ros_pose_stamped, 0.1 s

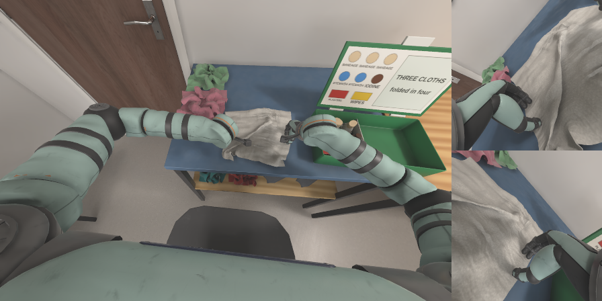R 478 -199 834, -2 0 -100, 100 -2 -2, 30, tips 13 18 104, 18 61 105, 3 61 106. L 454 39 833, -2 0 -100, -100 -5 2, 30, tips 13 -18 105, 18 -60 105, 3 -61 105. Base. Head 6 54. Camera 133 6 1341, 46 6 -88, 10 -99 -1
right_pose: {position: {x: 0.4783, y: -0.1992, z: 0.8337}, orientation: {x: -0.714, y: -0.700, z: 0.006, w: 0.007}}
right_gripper: {position: 0.0301}
right_thumb: {thumb_x: 0.0129, thumb_y: 0.0182, thumb_z: 0.1045}
right_index: {index_x: 0.0177, index_y: 0.0607, index_z: 0.1051}
right_middle: {middle_x: 0.0033, middle_y: 0.0610, middle_z: 0.1056}
left_pose: {position: {x: 0.4544, y: 0.0390, z: 0.8332}, orientation: {x: 0.726, y: -0.687, z: -0.008, w: 0.008}}
left_gripper: {position: 0.0302}
left_thumb: {thumb_x: 0.0128, thumb_y: -0.0177, thumb_z: 0.1048}
left_index: {index_x: 0.0178, index_y: -0.0604, index_z: 0.1054}
left_middle: {middle_x: 0.0035, middle_y: -0.0607, middle_z: 0.1054}
base: {forward: 0.0000, left: 0.0000, turn_left: 0.000}
head: {pan: 0.101, tilt: 0.949}

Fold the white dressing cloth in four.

right_pose: {position: {x: 0.4781, y: -0.1997, z: 0.8316}, orientation: {x: -0.714, y: -0.700, z: 0.006, w: 0.008}}
right_gripper: {position: 0.0305}
right_thumb: {thumb_x: 0.0130, thumb_y: 0.0179, thumb_z: 0.1045}
right_index: {index_x: 0.0177, index_y: 0.0609, index_z: 0.1051}
right_middle: {middle_x: 0.0033, middle_y: 0.0611, middle_z: 0.1057}
left_pose: {position: {x: 0.4542, y: 0.0392, z: 0.8314}, orientation: {x: 0.726, y: -0.687, z: -0.009, w: 0.008}}
left_thumb: {thumb_x: 0.0130, thumb_y: -0.0178, thumb_z: 0.1049}
left_index: {index_x: 0.0179, index_y: -0.0603, index_z: 0.1057}
left_middle: {middle_x: 0.0034, middle_y: -0.0607, middle_z: 0.1054}
base: {forward: 0.0000, left: 0.0001, turn_left: 0.000}
